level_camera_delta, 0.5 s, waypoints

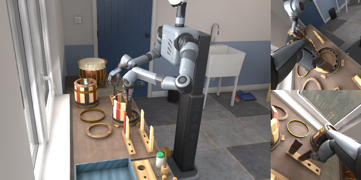R -147 768 1895, 0 100 0, -95 0 -31, 26, tips 17 25 123, 25 68 124, 6 68 125, -13 40 66. L -19 744 1576, 0 100 2, 16 2 -99, 6, tips 17 -37 122, 25 -60 124, 6 -59 123, -14 -43 56. Base. Camera 980, 1 40 92, 100 -3 0

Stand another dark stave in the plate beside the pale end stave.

R498510506501509500501t500500500i500500500m500500500r500500500 L499501500500500500494t504471485i499518492m500515493r500500500 B500500500
